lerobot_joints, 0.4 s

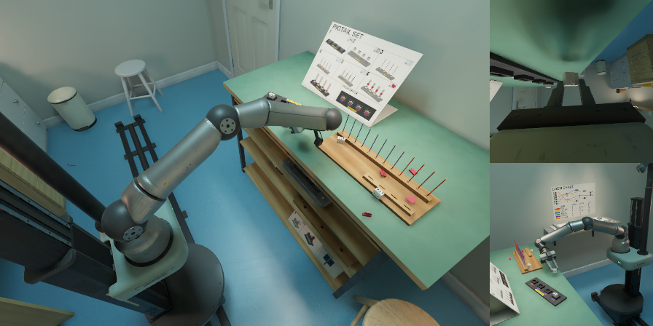R joints -10 62 -29 55 76 97 57, 699 145 54, -13 82 -56, -98 -18 -3, 29. Torso joints 377. Base. Camera 224 -435 697, 26 58 -77, 87 -49 -8
{"j1.pos": -9.5, "j2.pos": 61.7, "j3.pos": -28.7, "j4.pos": 55.1, "j5.pos": 76.1, "j6.pos": 96.7, "j7.pos": 56.7, "grip.pos": 26, "t1.pos": 377.0, "forward.pos": 0.0, "left.pos": 0.0, "turn_left.pos": 0.0}

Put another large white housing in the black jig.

{"j1.pos": -11.8, "j2.pos": 58.8, "j3.pos": -24.4, "j4.pos": 64.1, "j5.pos": 88.1, "j6.pos": 83.7, "j7.pos": 55.2, "grip.pos": 0, "t1.pos": 377.5, "forward.pos": 0.0, "left.pos": 0.0, "turn_left.pos": 0.0}
